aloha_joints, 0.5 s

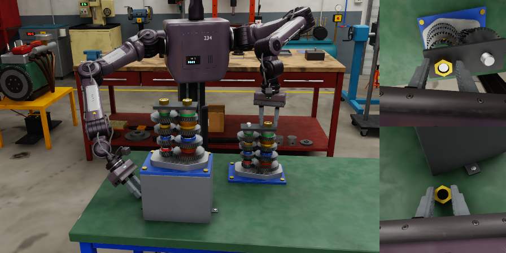R joints 54 61 -85 69 -28 28 -135, 567 -321 18, 39 59 -70, 84 -54 0, 26. L joints 114 34 -119 95 -73 18 -62, 515 178 222, 0 0 -100, -52 -85 0, 42. Torso joints 778. Base. Camera 1747 -346 719, -92 16 -36, 18 98 -2
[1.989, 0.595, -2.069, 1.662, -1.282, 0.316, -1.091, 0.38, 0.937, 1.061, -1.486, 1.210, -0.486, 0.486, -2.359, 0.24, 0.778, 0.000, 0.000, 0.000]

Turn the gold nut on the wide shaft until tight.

[1.995, 0.593, -2.078, 1.665, -1.276, 0.321, 0.009, 0.38, 0.937, 1.060, -1.486, 1.209, -0.486, 0.486, -2.359, 0.00, 0.778, 0.000, 0.000, 0.000]
